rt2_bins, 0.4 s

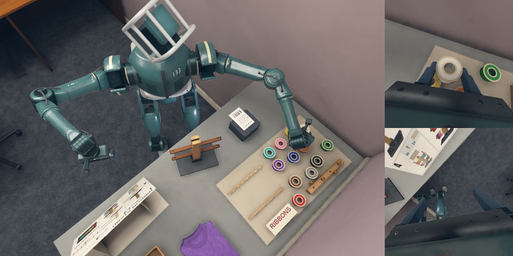R 432 -318 222, 0 0 -100, 0 -100 0, 110. L 406 648 75, -48 56 -67, 78 62 -4, 57. Base. Camera 821 12 1274, -41 7 -91, 19 98 -1

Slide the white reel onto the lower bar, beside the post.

0 128 128 128 128 128 128 0 139 55 149 79 130 140 137 128 128 128
